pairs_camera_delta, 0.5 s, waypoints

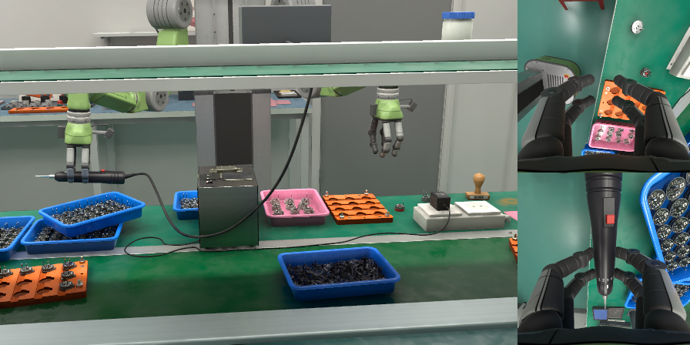R -487 9 1528, -9 96 27, 24 28 -93, 23, tips 18 -18 146, 18 21 146, -18 20 146, -18 -18 146. L 360 -64 1615, 1 96 27, 25 26 -93, 27, tips 18 22 147, 18 -21 147, -18 -21 147, -18 21 147. Base. Camera 525, -1 -96 -27

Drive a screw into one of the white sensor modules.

R: position x=+17 y=-15 z=-23 rotation rx=+3.1 ry=-38.6 rz=+4.3 grip=-15 thumb thumb_x=+0 thumb_y=+34 thumb_z=-19 index index_x=+0 index_y=-48 index_z=-31 middle middle_x=+0 middle_y=-46 middle_z=-30 ring ring_x=+0 ring_y=+44 ring_z=-29 | L: position x=+0 y=+0 z=+0 rotation rx=+0.0 ry=+0.0 rz=+0.1 grip=+1 thumb thumb_x=+0 thumb_y=+0 thumb_z=+1 index index_x=+0 index_y=+0 index_z=+0 middle middle_x=+0 middle_y=+0 middle_z=+0 ring ring_x=+0 ring_y=+0 ring_z=+0 | base forward=+0 left=+0 turn_left=+0.0
